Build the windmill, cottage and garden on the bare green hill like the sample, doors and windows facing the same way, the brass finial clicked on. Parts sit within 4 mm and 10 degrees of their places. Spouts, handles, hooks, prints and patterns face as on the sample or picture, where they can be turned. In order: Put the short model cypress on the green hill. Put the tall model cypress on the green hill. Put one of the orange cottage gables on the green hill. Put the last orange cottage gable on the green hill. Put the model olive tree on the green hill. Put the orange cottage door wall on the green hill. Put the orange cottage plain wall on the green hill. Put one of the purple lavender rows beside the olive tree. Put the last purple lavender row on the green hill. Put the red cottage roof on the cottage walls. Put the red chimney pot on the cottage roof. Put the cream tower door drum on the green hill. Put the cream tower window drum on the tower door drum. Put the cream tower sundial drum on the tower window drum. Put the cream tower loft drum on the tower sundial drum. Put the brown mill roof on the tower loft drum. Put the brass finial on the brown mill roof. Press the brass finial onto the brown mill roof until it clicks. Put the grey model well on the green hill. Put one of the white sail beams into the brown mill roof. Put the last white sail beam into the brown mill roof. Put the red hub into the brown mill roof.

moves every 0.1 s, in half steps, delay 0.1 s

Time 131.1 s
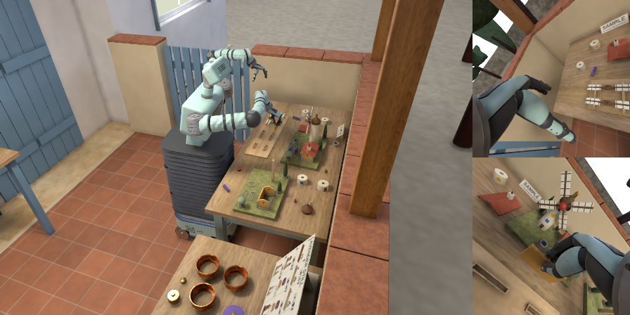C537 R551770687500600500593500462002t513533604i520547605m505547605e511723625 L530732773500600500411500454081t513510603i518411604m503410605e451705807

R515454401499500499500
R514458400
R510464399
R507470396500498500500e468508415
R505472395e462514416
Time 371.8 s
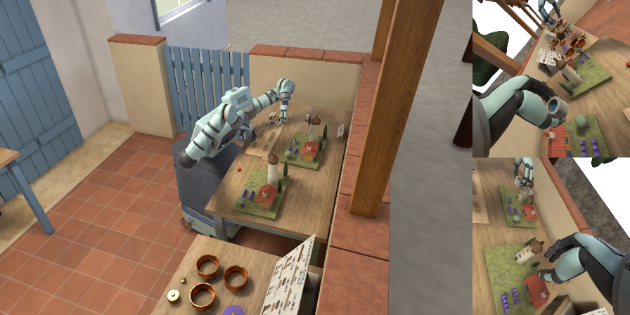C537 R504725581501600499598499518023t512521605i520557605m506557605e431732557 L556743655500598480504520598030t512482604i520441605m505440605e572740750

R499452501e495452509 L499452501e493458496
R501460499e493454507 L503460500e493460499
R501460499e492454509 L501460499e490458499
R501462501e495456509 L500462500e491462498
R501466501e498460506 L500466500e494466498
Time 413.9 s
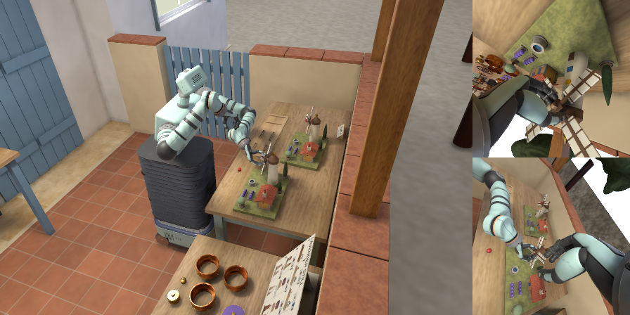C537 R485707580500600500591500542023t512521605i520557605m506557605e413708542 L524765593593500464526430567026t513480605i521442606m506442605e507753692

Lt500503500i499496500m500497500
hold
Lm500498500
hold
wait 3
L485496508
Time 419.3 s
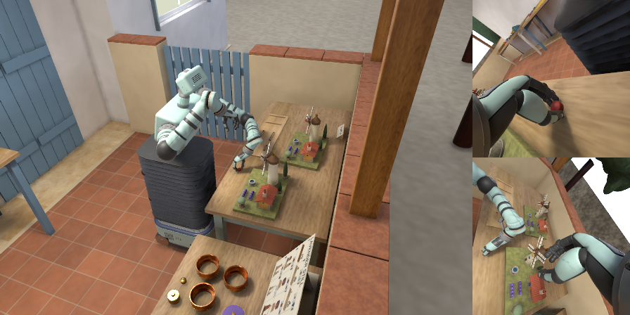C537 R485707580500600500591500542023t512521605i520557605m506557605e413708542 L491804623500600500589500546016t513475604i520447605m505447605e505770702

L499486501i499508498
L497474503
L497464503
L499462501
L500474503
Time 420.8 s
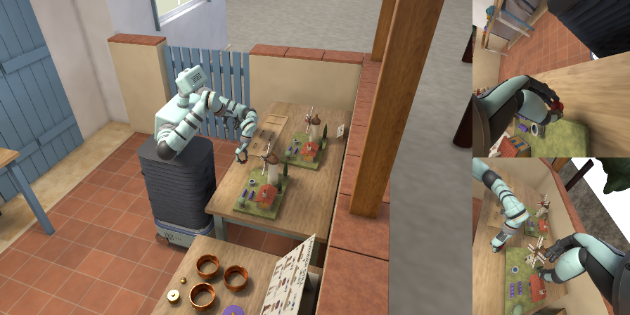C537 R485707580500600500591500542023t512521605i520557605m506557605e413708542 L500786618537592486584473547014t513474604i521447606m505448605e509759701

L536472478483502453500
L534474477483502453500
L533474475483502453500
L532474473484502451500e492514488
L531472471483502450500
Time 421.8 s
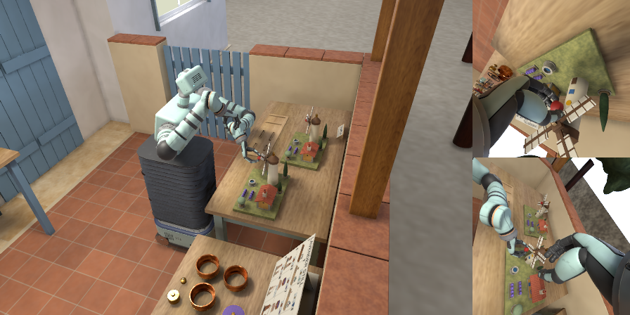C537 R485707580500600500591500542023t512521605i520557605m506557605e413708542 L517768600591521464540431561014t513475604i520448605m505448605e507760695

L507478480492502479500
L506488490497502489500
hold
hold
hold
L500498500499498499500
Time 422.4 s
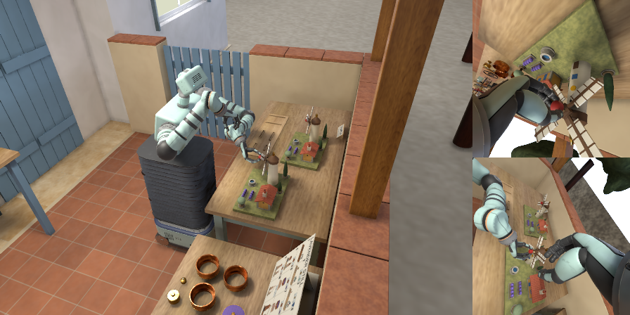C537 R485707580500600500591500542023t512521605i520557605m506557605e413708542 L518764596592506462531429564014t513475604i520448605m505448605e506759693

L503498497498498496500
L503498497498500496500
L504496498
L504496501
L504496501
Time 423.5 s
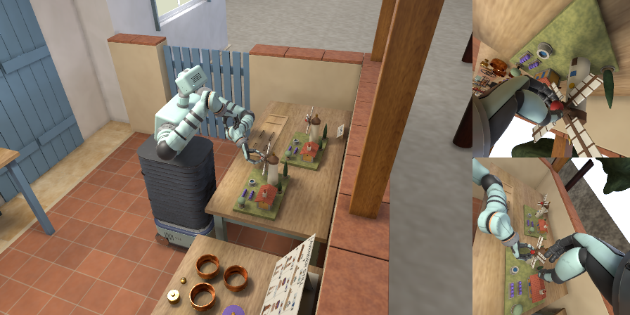C537 R485707580500600500591500542023t512521605i520557605m506557605e413708542 L520764595593504462529429564014t513475604i520448605m505448605e506759692

L506496500
L506496500500498500500
L507496498
L510496498499498499500
L508498500
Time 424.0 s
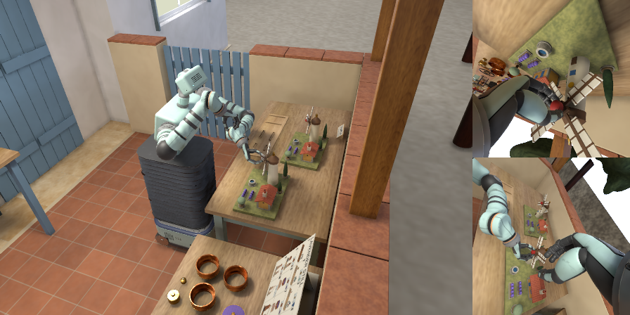C537 R485707580500600500591500542023t512521605i520557605m506557605e413708542 L521764594593504464528429565014t513474604i520448605m505448605e505759691

L507498501t502488497i498509497m501505498
hold
hold
Lt501491498i499507498m500503499
Lt500497499i500502499m500501499
Lt500500499i500499500m500499500
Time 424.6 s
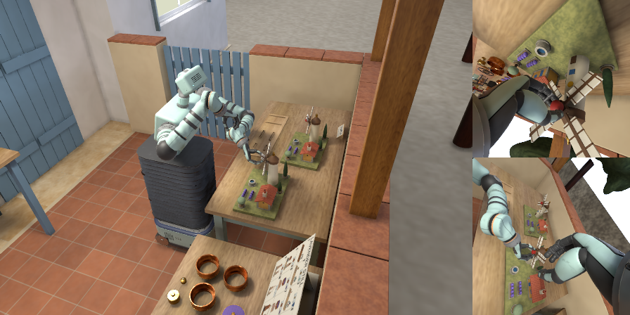C537 R485707580500600500591500542023t512521605i520557605m506557605e414708542 L522764594593503464528429565014t513475604i519448605m506449605e505759691

Lt500501500i500498500m500498500
Lt500501500i500498500m500498500
Lt500502500i500497500m500497500
Lt500505500i500494500m500493500
Lt500508500i500492500m500491500
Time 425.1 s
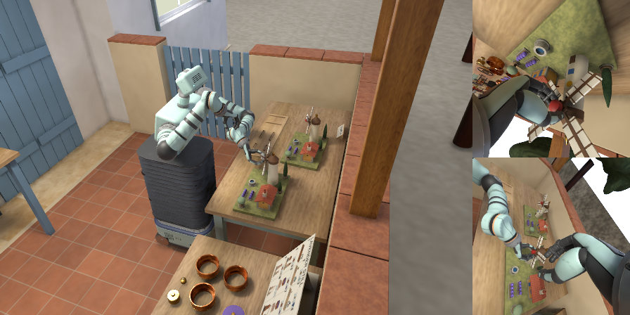C537 R485707580500600500591500542023t512521605i520557605m506557605e413708542 L523765594593503464527429565019t512478604i520445605m506446604e505759691

Lt500506500
hold
Lm500498500
hold
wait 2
L483496507m500500501
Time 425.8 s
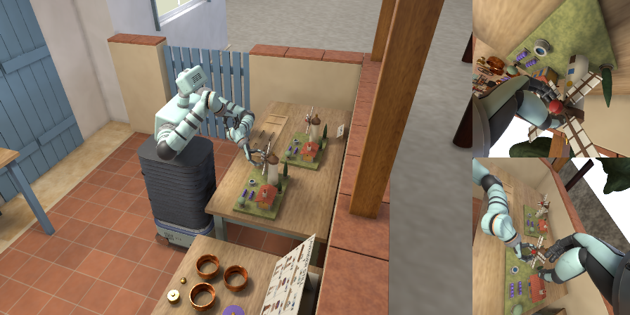C537 R485707580500600500591500542023t512521605i520557605m506557605e413708542 L523765594593503464527429565035t512484604i520437605m506437605e505759691

L465494515
L445492523
L429486528
L424468529
L425452527
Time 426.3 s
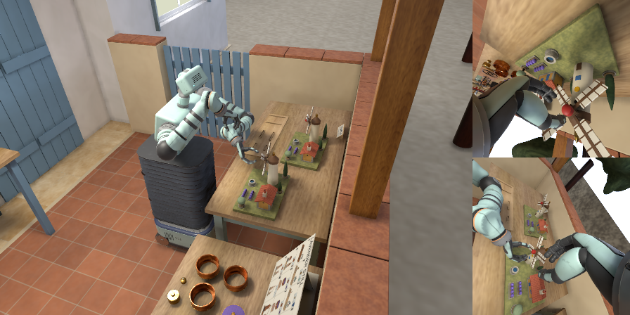C537 R485707580500600500591500542023t512521605i520557605m506557605e413708542 L512763598593503464528429565035t512485604i520437605m506437605e504762691

L442452523
L461462516e498484482
L481478510e502482491
L493490505
hold
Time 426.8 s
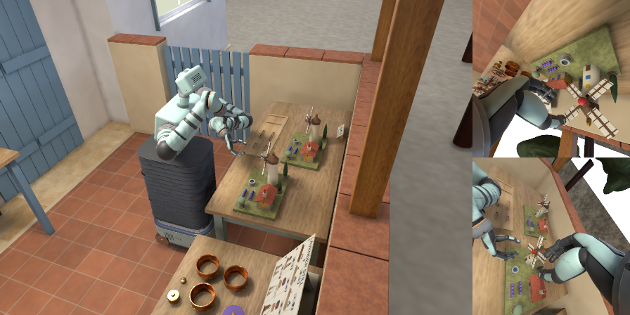C537 R485707580500600500591500542023t512521605i520557605m506557605e413708542 L498754603593503464528429565035t512485604i520437605m506437605e502760686

hold
hold
hold
hold
hold
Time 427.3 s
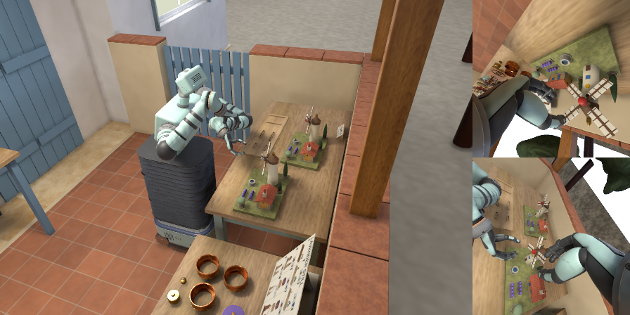C537 R485707580500600500591500542023t512521605i520557605m506557605e413708542 L498753603593503464527429565035t512485604i520437605m506437605e502760686

hold
hold
hold
hold
hold
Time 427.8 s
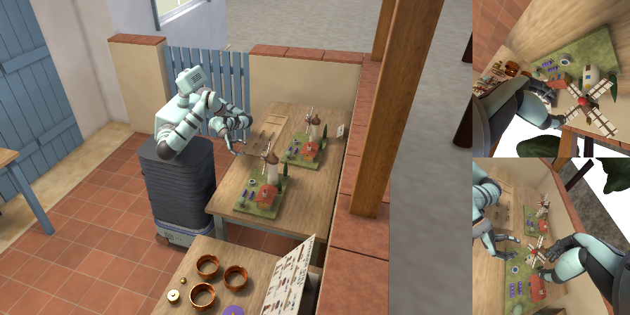C537 R485707580500600500591500542023t512521605i520557605m506557605e413708542 L498754603593503464527429565035t512485604i520437605m506437605e502760686

done
